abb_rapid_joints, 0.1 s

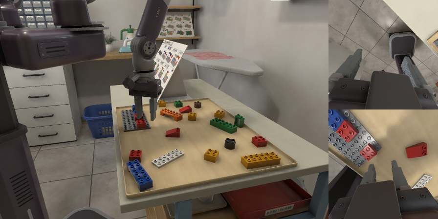R joints 28 34 55 115 -2 -24 -41, 210 -264 71, 0 1 -100, 25 -97 -1, 39. L joints 12 16 17 107 0 40 -28, 411 262 312, -1 0 -100, -27 -96 0, 94. Torso joints 814. Base. Camera -341 -677 362, 79 49 -37, 52 -85 -2
T_ROB_R: MoveAbsJ [27.5,34.2,55.3,114.9,-1.5,-24.1,-40.9], vmax, fine, tool0;
T_ROB_R: g_MoveTo 38.5;
T_ROB_L: MoveAbsJ [11.9,15.9,17.4,107.3,0.0,39.7,-27.6], vmax, fine, tool0;
T_ROB_L: g_MoveTo 94.0;
Set_torso [814.1];
Set_base [0.0,0.0,0.0];

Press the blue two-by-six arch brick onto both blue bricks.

T_ROB_R: MoveAbsJ [33.6,34.1,55.2,114.9,-0.3,-23.8,-38.6], vmax, fine, tool0;
T_ROB_L: MoveAbsJ [11.8,15.9,17.4,107.4,-0.1,39.6,-27.5], vmax, fine, tool0;
Set_base [0.0,0.1,0.0];
